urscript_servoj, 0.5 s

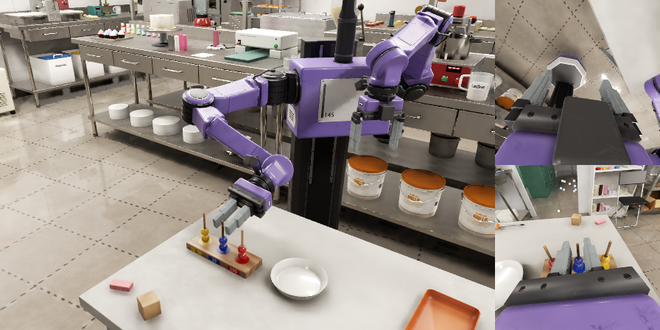R joints 88 67 76 106 -139 -101 -52, 610 -461 88, 65 -71 -29, -70 -70 13, 25. L joints 144 -10 45 71 8 -91 75, 483 -66 210, 0 0 -100, 0 -100 0, 94. Torso joints 639. Camera 1368 -522 595, -89 13 -43, 14 99 1
servoj([1.5290, 1.1618, 1.3207, 1.8522, -2.4242, -1.7569, -0.9089]) # right
rq_move(187) # right
servoj([2.5151, -0.1830, 0.7862, 1.2446, 0.1461, -1.5894, 1.3022]) # left
rq_move(0) # left
set_torso([0.639])

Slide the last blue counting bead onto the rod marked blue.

servoj([1.6784, 1.2131, 1.4337, 2.0109, -2.1805, -1.9684, -0.9941]) # right
rq_move(78) # right
servoj([2.5163, -0.1831, 0.7871, 1.2416, 0.1485, -1.5942, 1.3038]) # left
set_torso([0.638])
